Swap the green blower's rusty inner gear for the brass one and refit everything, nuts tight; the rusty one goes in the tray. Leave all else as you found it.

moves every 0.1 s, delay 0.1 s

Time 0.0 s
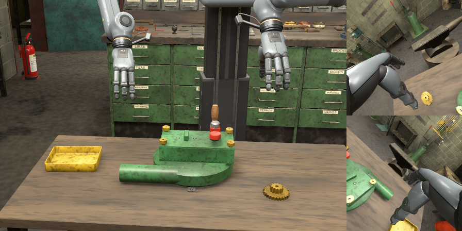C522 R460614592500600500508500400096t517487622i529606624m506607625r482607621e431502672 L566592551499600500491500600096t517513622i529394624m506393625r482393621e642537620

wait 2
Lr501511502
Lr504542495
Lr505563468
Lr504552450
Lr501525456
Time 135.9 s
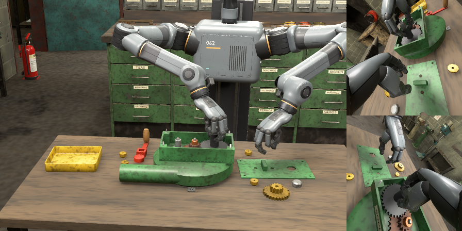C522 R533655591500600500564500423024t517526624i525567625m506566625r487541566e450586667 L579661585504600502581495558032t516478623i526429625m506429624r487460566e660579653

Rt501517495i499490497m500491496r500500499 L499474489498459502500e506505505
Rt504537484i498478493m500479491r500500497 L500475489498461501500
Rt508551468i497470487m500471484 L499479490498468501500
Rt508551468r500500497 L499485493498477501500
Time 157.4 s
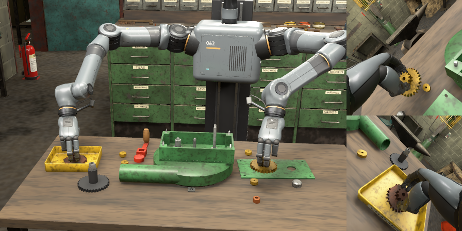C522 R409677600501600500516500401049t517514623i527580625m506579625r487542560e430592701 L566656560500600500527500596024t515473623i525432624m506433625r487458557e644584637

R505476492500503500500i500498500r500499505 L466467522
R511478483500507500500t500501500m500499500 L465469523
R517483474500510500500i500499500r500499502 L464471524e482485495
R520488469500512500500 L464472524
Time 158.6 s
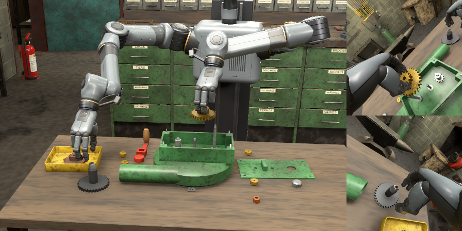C522 R430661568501600500470500405050t517513623i527580625m506580625r487541567e441589677 L520631589500600500528500596024t518473623i525432624m506433625r486457556e616574630

R508496488499505500500 L493540506e490517494
R504498496 L497532504e496514496
L499519502
hold
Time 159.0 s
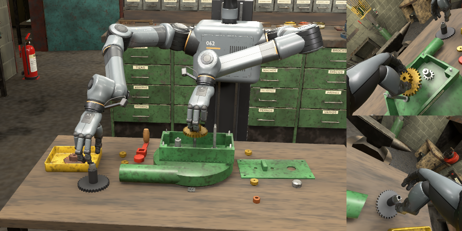C522 R433660563501600500464500407050t517513623i527580625m506580625r487541567e443589675 L517648591500600500528500596024t518473623i525432624m506433625r486457556e613580628

L500499501
hold
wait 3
R500500501 L501497501
Lt508449469
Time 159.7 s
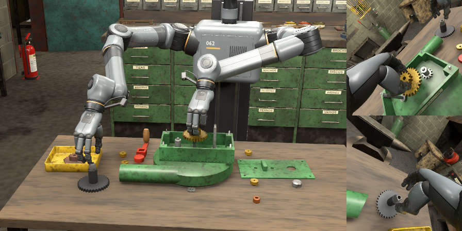C522 R433660563501600500464500407050t517513623i527580625m506580625r487541567e442589675 L516649592500600500528500596024t518473623i525432624m506433625r486457556e613581628

R500499501
R500499501
hold
R500501501t500503500i500497500m500497500
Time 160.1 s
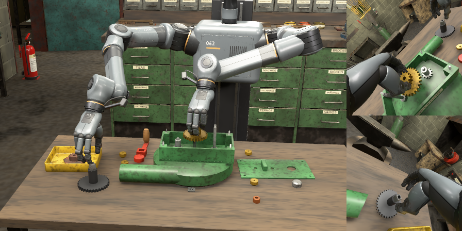C522 R433660563501600500464500407050t517513623i527580625m506580625r487541567e442589675 L517649592500600500528500596024t517473623i525432624m506433625r486457556e613581628

R500507501501500501500t500505500m500497499 L500499500
R500515501t501518498i499491499m500491498r500500498 L500501501
R500520500t500503500i500498500m500498500r500499500 L500502501
R499522500t500497501i500501501m500501501 L500502501
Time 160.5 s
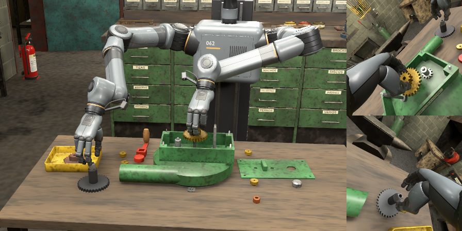C522 R433664563500600501464501407034t517524623i526574624m506574623r487541566e443592674 L517649592500600500528500596024t517473623i525432624m506433625r486457556e613581628

R500521501t499492501i500503501r500500501 L500502500
R501519501i500502500 L500502501
R500515501 L500502501
R500510500 L500501501
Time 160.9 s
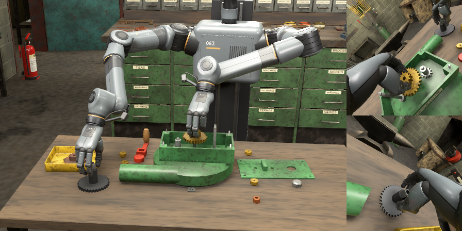C522 R433674564500600501464501407043t517517624i526577625m506577625r487540567e444596672 L516651592500600500528500596024t517473623i525432624m506433625r486457556e613582627

L500500500
hold
R500499501
hold
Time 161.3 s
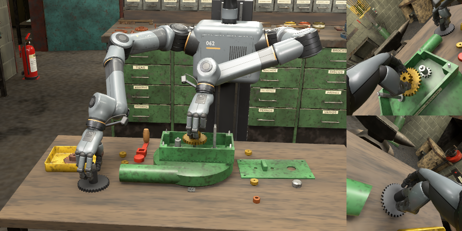C522 R433676563500600501464501407044t517517624i526577625m506577625r487540567e444597672 L516652592500600500528500596024t517473623i525432624m506433625r486457556e613583627

Rt500504500i500497500m500497500
Rt500506500i500495500m500495500 L501503501
Rm500495500 L501508501
Rt500505500i500495500m500495500 L500512501
Rt500504500i500495500m500495500 L500513500
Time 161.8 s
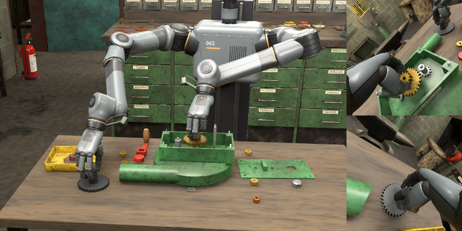C522 R433676564500600501464501407034t517522624i526573625m506572625r487540567e444597672 L516655592500600500528500596024t517473623i525432624m506433625r486457556e612585627

Rt500504500i500495500m500495500 L500513500
Rt500504500i500495500m500495500 L500512501
Rt500504500i500495500m500495500 L501509501
Rt500504500i500500499m500500499 L501506500
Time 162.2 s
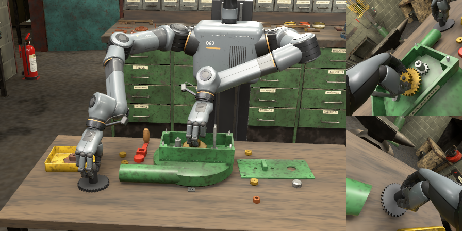C522 R433676563500600500464500407024t517526624i525568625m506567625r487540567e444597672 L516661592500600500528500596024t517473623i525432624m506433625r486457556e612588626

Rt501510497i500494498m500495497 L500503500e499499500
Rt504532487i499483494m500484492r500500497 L500503500
Rt507548472i498473489m500474487
Rt508550468i497470487m500472486r500500497 L501500501
